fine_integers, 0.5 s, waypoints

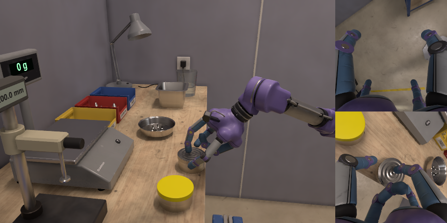R 671 -478 51, 61 -21 -76, -32 -95 0, 111, tips 0 -63 179, 23 0 179, 0 68 179, 26 0 113. L 461 412 299, 31 11 -94, 17 -98 -6, 195, tips 0 110 179, 110 0 179, 0 -110 179, -110 0 179. Camera 830 228 474, -9 -93 -37, -99 10 -1
67122,-47814,5126,28104,-4667,10257,11054,0,-6263,17919,2266,-9,17917,-3,6751,17922,2564,-1,11335,46116,41201,29899,-30010,-2458,-4968,19540,0,10979,17881,10987,1,17877,3,-10987,17877,-10987,-3,17877

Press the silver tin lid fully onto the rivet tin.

66308,-47417,4482,28745,-4780,8872,11063,0,-6248,17918,2236,-10,17919,-21,6768,17897,2553,-1,11335,46121,41187,29894,-30015,-2453,-4966,19540,0,10979,17881,10987,1,17877,3,-10987,17877,-10987,-3,17877
